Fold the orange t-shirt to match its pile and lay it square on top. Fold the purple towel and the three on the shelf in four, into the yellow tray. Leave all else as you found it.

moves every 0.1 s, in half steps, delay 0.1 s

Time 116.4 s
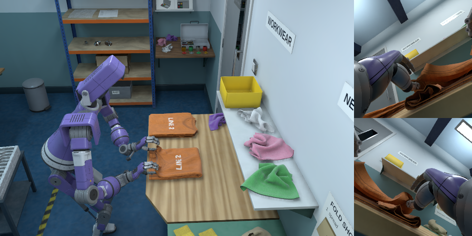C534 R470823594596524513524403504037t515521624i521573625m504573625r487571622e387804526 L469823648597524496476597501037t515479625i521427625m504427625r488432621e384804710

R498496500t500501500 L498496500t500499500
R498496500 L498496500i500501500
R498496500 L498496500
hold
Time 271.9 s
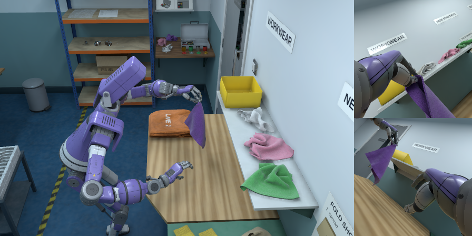C534 R513790554565558550546418535060t515509624i521584626m504584626r487585622e405766493 L533731640576558469447582521000t515461624i521446627m503447626r487453622e452758720

L500496500500500498500
hold
hold
hold
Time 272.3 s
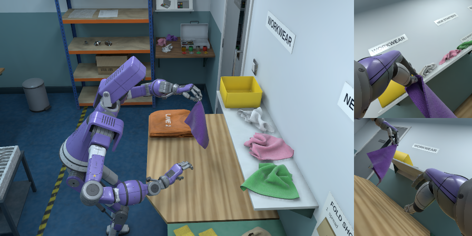C534 R513790554565557551545418535060t515509624i521584626m504584626r487585622e406766494 L533729640576557469447582521000t515461624i521446627m503447626r487453622e453757720

E500492
E500477
E500463
E500464
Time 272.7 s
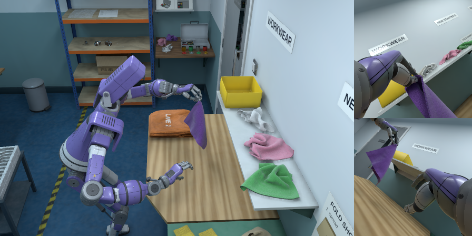C534 R513790554565557550545418535060t515509624i521584626m504584626r487585622e406766494 L533730640576557469447582521000t515461624i521446627m503447626r487453622e453757720

hold
hold
hold
hold
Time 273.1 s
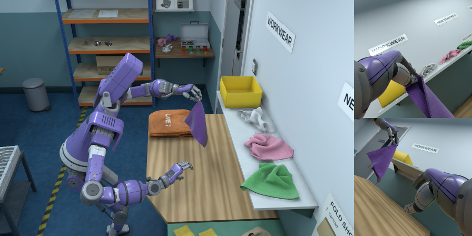C534 R513790554565557550545418535060t515509624i521584626m504584626r487585622e406766494 L533730640576557469447582521000t515461624i521446627m503447626r487453622e453757720

hold
hold
hold
hold
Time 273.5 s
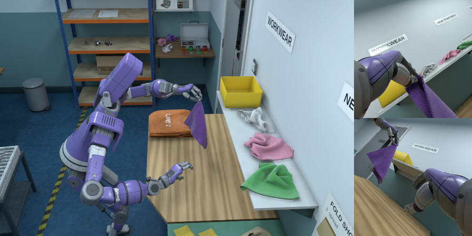C534 R513790554565557550545418535060t515509624i521584626m504584626r487585622e406766494 L533730640576557469447582521000t515461624i521446627m503447626r487453622e453757720

hold
hold
hold
hold
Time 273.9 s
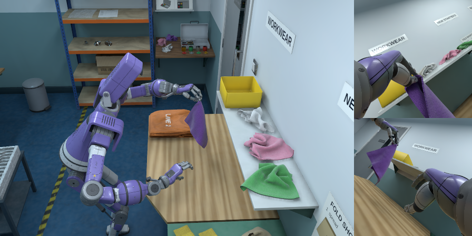C534 R513790554565557550545418535060t515509624i521584626m504584626r487585622e406766494 L533730640576557469447582521000t515461624i521446627m503447626r487453622e453757720

hold
hold
hold
hold
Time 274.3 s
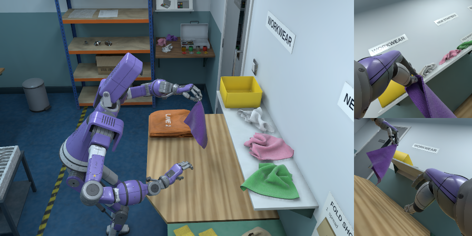C534 R513790554565557550545418535060t515509624i521584626m504584626r487585622e406766494 L533730640576557469447582521000t515461624i521446627m503447626r487453622e453757720

hold
hold
hold
hold
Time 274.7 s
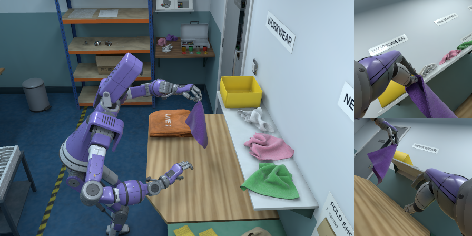C534 R513790554565557550545418535060t515509624i521584626m504584626r487585622e406766494 L533730640576557469447582521000t515461624i521446627m503447626r487453622e453757720

hold
hold
hold
hold
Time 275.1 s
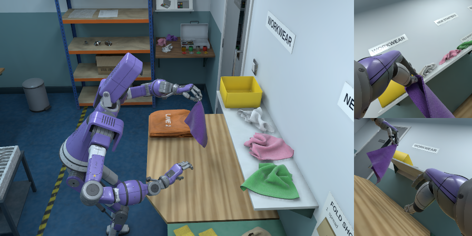C534 R513790554565557550545418535060t515509624i521584626m504584626r487585622e406766494 L533730640576557469447582521000t515461624i521446627m503447626r487453622e453757720

hold
hold
hold
hold
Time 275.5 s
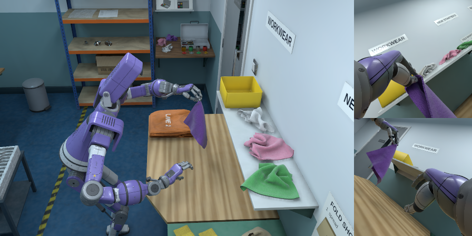C534 R513790554565557550545418535060t515509624i521584626m504584626r487585622e406766494 L533730640576557469447582521000t515461624i521446627m503447626r487453622e453757720

hold
hold
hold
hold
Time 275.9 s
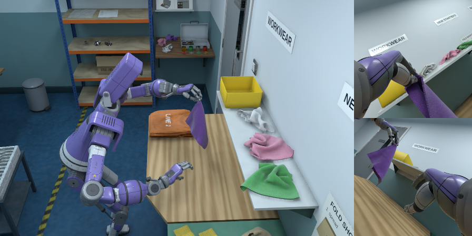C534 R513790554565557550545418535060t515509624i521584626m504584626r487585622e406766494 L533730640576557469447582521000t515461624i521446627m503447626r487453622e453757720

hold
hold
hold
hold
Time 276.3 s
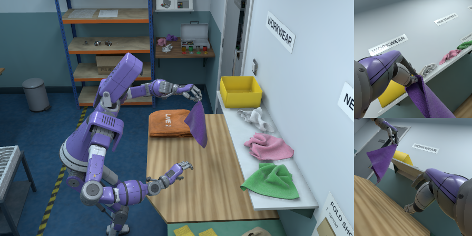C534 R513790554565557550545418535060t515509624i521584626m504584626r487585622e406766494 L533730640576557469447582521000t515461624i521446627m503447626r487453622e453757720

hold
hold
hold
hold
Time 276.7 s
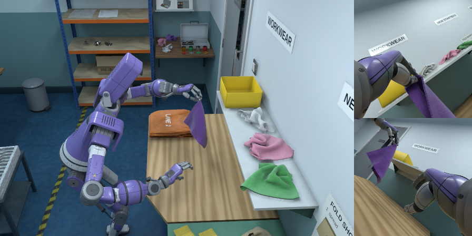C534 R513790554565557550545418535060t515509624i521584626m504584626r487585622e406766494 L533730640576557469447582521000t515461624i521446627m503447626r487453622e453757720

hold
hold
hold
hold
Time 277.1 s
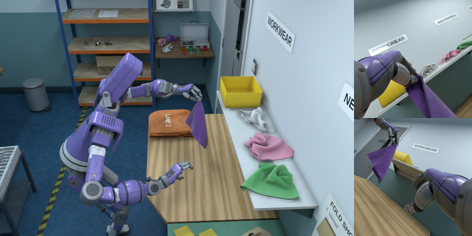C534 R513790554565557550545418535060t515509624i521584626m504584626r487585622e406766494 L533730640576557469447582521000t515461624i521446627m503447626r487453622e453757720

hold
hold
hold
hold
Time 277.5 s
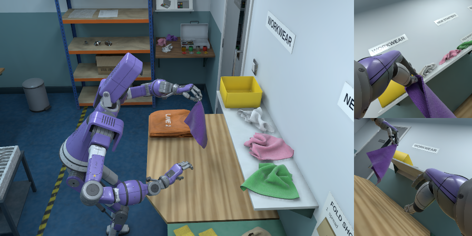C534 R513790554565557550545418535060t515509624i521584626m504584626r487585622e406766494 L533730640576557469447582521000t515461624i521446627m503447626r487453622e453757720

hold
hold
hold
hold
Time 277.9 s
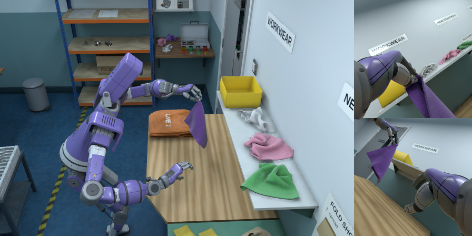C534 R513790554565557550545418535060t515509624i521584626m504584626r487585622e406766494 L533730640576557469447582521000t515461624i521446627m503447626r487453622e453757720

hold
hold
hold
hold
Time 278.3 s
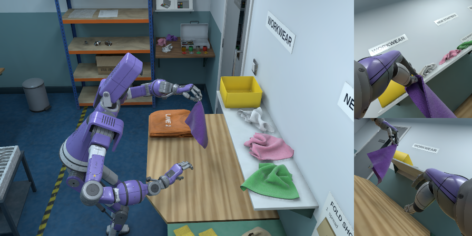C534 R513790554565557550545418535060t515509624i521584626m504584626r487585622e406766494 L533730640576557469447582521000t515461624i521446627m503447626r487453622e453757720

hold
hold
hold
hold
